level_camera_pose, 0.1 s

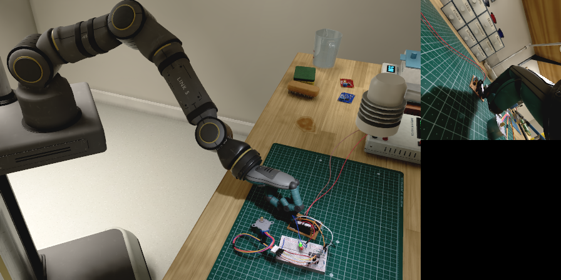R 154 534 506, 32 84 -44, 73 -52 -44, 0, tips 18 37 68, 15 39 104, 5 37 63. Camera 559, 0 58 82, 100 0 0
R538633377532584456573448456000t500500500i500500500m500500500

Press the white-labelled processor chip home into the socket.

R539634377532584456573448456000i499501501
